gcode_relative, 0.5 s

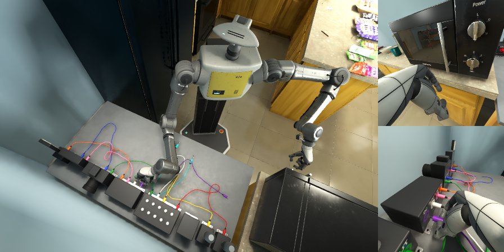R 557 -519 44, 45 -20 -87, -49 -87 -5, 0, tips 18 42 122, 19 64 123, 7 49 67, -11 47 61. L 514 403 162, 10 -36 -93, -97 -26 0, 10, tips 17 -32 123, 18 -70 124, 7 -47 81, -11 -43 71. Base. Camera 795 -294 1229, -47 7 -88, 7 100 4

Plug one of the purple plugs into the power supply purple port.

T1 G91 G1 X5.2 Y-1.3 Z3.3 A0.8 B1.2 C1.0 S0.0
T2 G91 G1 X0.0 Y0.0 Z0.0 A0.0 B0.0 C0.0 S10.7
